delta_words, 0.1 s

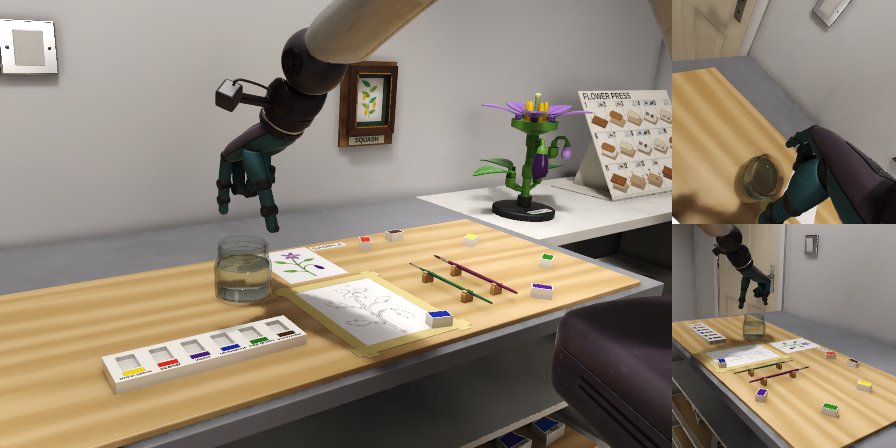R -114 227 798, 0 100 0, -70 0 72, 67, tips 15 -10 124, 15 101 125, 6 44 74, -10 40 67, -22 39 60. Base. Camera 359, 1 28 96, 100 -4 0

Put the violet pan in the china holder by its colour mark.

R right 38 up 3 away 4 ccw 3 close 18t500514501i500487501m500500500r500500500l500500500 B500500500
